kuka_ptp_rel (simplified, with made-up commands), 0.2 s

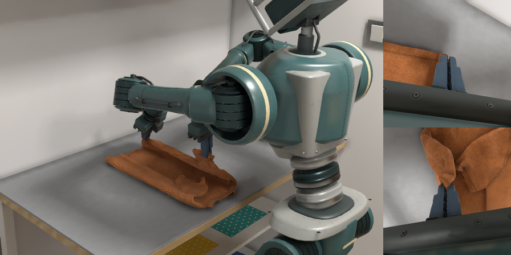R joints 94 4 -106 109 -92 85 -79, 321 17 885, 7 -18 -98, -7 98 -18, 3. L joints 83 12 -108 69 63 -44 -97, 629 3 838, 52 -22 -83, 8 -95 30, 3. Torso joints 380. Base. Camera -683 1073 1545, 66 -65 -37, -69 -72 4

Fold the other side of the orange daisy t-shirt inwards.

R: PTP_REL {A1 -1.48, A2 -6.86, A3 -0.59, A4 -6.99, A5 0.61, A6 1.55, A7 -0.05}
R: GRIP(0.4)
L: PTP_REL {A1 -1.11, A2 3.08, A3 0.64, A4 1.85, A5 -0.72, A6 3.38, A7 0.31}
L: GRIP(0.4)
